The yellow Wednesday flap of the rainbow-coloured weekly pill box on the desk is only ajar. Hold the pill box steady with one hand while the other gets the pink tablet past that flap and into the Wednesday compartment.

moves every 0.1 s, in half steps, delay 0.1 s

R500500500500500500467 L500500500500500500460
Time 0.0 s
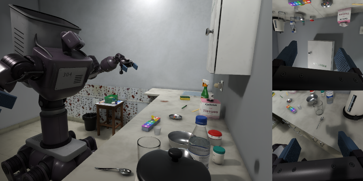C510 R417532351584544533533507406094e317560373 L494515571559547435578486561094e394530631

R504502506 L506504498500502500460
R513504514498498500500 L516508493502506500460
R527508531498494502500 L535520485504512502500
R544514550496490504500 L555530476504518502460
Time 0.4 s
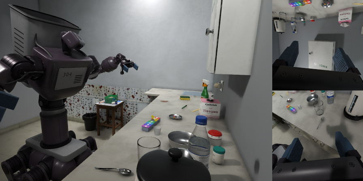C510 R419532353583544533534506406075e318560373 L496516570557548434580486558081e396530632

R561520568494488506500 L573540471506524502460
R569522579494486506500 L581546467506528504460
R571524583494486504500 L585548465508530504500
R571526585492486504500 L587548465508530504500
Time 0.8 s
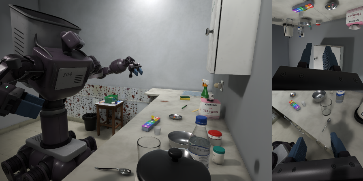C510 R432536368578549539543504410061e323559368 L512525563543552426590485542023e416529635

R571524585492486506500e565494461 L587548465508530504500e618478493
R573524585494484506500e576494459 L585550463508528504500
R573524583494484504500e585494461 L583552461510526504500
R573526583492486506500e593496464 L580554459512522506500
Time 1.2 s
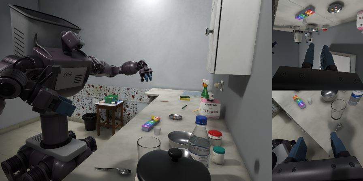C510 R447542386571554545552502415061e336558360 L530535555525558422597486521019e441526634

R573524583492486506500 L578556455514516507500
R573522583494486506500 L576558451514512507500
R565522573496488504500 L564554453514508505500
R554518562496490504500 L553546462514502505500
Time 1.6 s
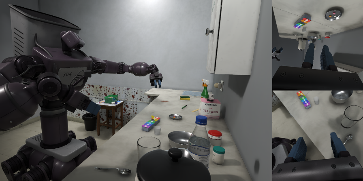C510 R463547403564560549561500420061e357557354 L547547546513567426599490507019e464517627

R544514552496490502500 L541538466514500505500
R544512548496490502500 L537536467514500505500
R544516548496492504500 L537538467512498506500
R544514548496492504500 L537538467512496506500e547536462
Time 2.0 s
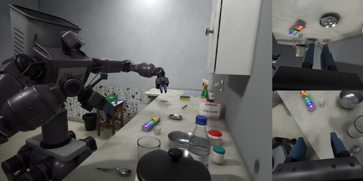C510 R473550415559562551566499425061e375560355 L556555538509574434600493506019e479512619

R544514550496492504500 L537540465514498505500e544562458
R552516560496490504500 L542552456516498505500e552568446
R565522571494486504500 L546568452518498507500e557562434
R573522581492486504500 L536572457518500507500
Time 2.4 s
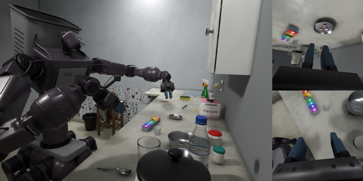C510 R484554427553566553571499430061e392563359 L565565530507582443600497507019e489522609

R573522583492486506500 L521568469514504505500
R571524583494486506500 L507552484508504504500
R573526581494486506500 L502534494
R571530579492484504500 L500516500502502500500
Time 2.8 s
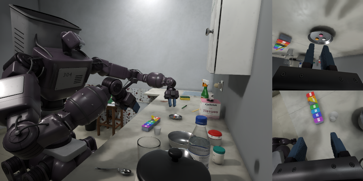C510 R499559445544571555579499438061e414563370 L569578525503586450600500505019e497532598

R567538577492484504500e575496569
R550550560494486506500 L500500500500500500500
R532558539496490506500
R515548517496494502500
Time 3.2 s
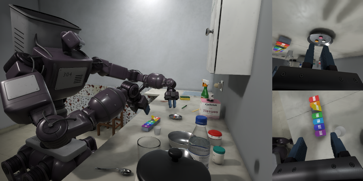C510 R511568459534576556585500448061e430562383 L569579525502587450600500505019e497532597

R506530508498496500500
R502512502
hold
hold
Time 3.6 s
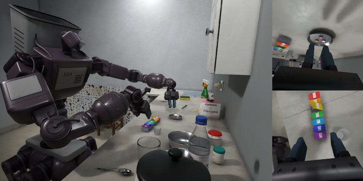C510 R513574461533576556587500450061e431563386 L569579525502587450600500505019e497532597

hold
R502514496 L504510488
R502530494500498500500 L507522476
R504540498 L509532464
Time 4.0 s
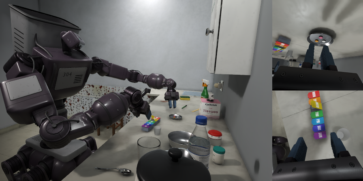C510 R513576461533576556586500450061e430564386 L569580523502587450600500505019e497533597

R508538504 L510534462
R508538512 L509532464
R509540514 L509532472
R509538516 L505530482
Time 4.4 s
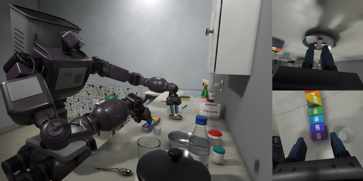C510 R514584462532576556587500451061e429566388 L571588516502587450600500505019e500539590

R509536514500500500497 L502526494
R507532514500500500496 L500520500
R504528510 L500516500
R504518506500500500497
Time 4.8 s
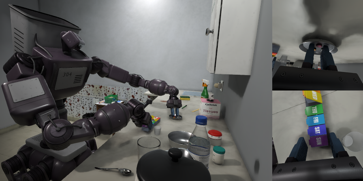C510 R516591465532576556587500451057e429569391 L572592514503587450600500505019e501541587

hold
R502502500500500500497
hold
R502500500500500500497
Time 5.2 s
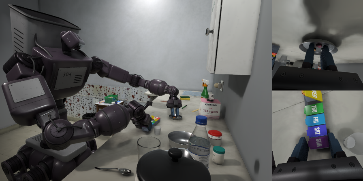C510 R516593466532576556587500451051e429569392 L572592514503587450600500505019e501542587

hold
R502498500500500500497
hold
R502498500500500500497
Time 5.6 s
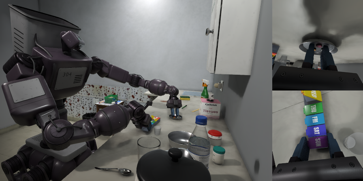C510 R516593466532576556587500451046e429569392 L572592514503587450600500505019e501542587

hold
R502500500
hold
R504500500
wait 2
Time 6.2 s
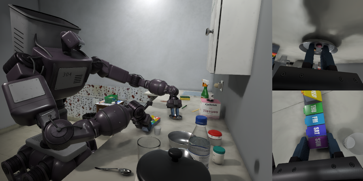C510 R516593466532576556587500451046e429569392 L572592514503587450600500505019e501542587

hold
L500506500
L500502500500500500497
L500500500
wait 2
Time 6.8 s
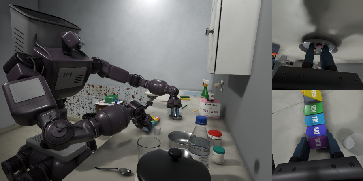C510 R517593466532576556587500451046e430569392 L572592514503587450600500505019e501541587

hold
L500502500500500500497
hold
L500502500500500502497
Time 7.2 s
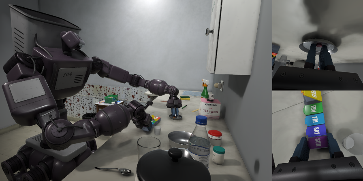C510 R517593465532576556587500451046e430569392 L572591514503587450600500505013e501541587

hold
L500502500500500500500
L500498500
L500486500
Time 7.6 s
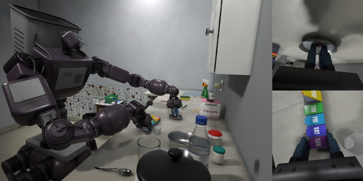C510 R517593466532576556587500451046e430569392 L572591514503587450600500505012e501541587

L500472500
L500466500
L500468500
L500482500
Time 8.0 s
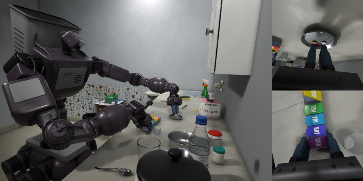C510 R517593466532576556587500451046e430569392 L572586514503587450600500505012e501539588

L500494500
hold
hold
L494494498502506498500
L488488496504514496500
